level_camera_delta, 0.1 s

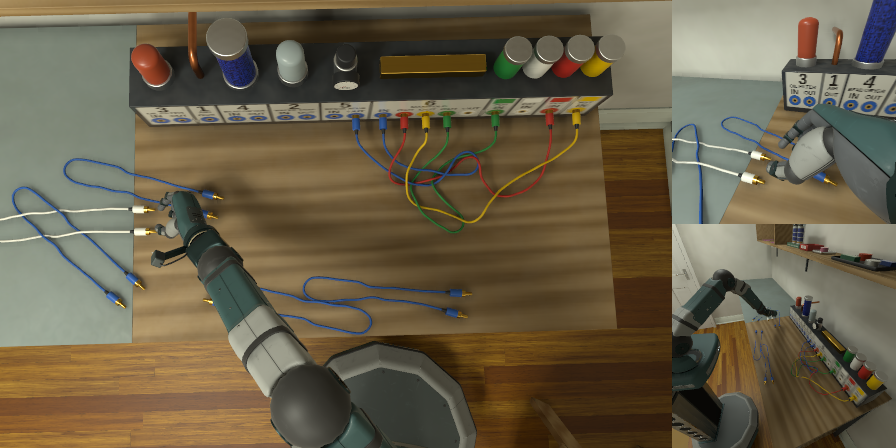R -331 1189 169, -67 74 -3, 5 9 99, 14, tips 15 26 124, 15 67 125, 6 43 74. Base. Camera 1276, 1 99 13, 100 -1 0

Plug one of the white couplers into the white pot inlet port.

R448521484509485496501i500501500m500500499 B500500500
